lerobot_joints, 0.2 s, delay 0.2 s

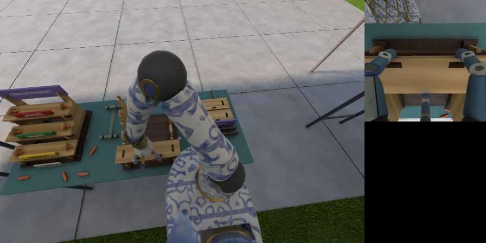R joints -41 35 19 129 -31 21 27, 241 300 115, -1 0 -100, 50 86 0, 128, tips 0 -71 147, 63 37 147, -61 37 146. Torso joints 591. Base. Head -7 60. Camera 6 143 850, 49 -6 -87, -12 -99 0
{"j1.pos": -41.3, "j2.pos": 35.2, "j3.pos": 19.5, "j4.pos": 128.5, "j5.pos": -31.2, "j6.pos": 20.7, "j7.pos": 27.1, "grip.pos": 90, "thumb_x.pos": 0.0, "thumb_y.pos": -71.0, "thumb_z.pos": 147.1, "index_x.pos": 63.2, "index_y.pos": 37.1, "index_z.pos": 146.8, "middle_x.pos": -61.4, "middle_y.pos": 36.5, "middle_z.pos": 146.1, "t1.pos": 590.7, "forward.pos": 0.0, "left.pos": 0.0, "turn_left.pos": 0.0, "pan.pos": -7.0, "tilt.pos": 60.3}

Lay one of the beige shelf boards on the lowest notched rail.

{"j1.pos": -44.4, "j2.pos": 38.5, "j3.pos": 15.9, "j4.pos": 128.0, "j5.pos": -33.2, "j6.pos": 17.3, "j7.pos": 29.1, "grip.pos": 79, "thumb_x.pos": 0.0, "thumb_y.pos": -65.8, "thumb_z.pos": 147.8, "index_x.pos": 56.4, "index_y.pos": 37.9, "index_z.pos": 148.0, "middle_x.pos": -47.4, "middle_y.pos": 27.0, "middle_z.pos": 148.2, "t1.pos": 590.7, "forward.pos": -0.1, "left.pos": 0.1, "turn_left.pos": 0.0, "pan.pos": -7.0, "tilt.pos": 60.3}
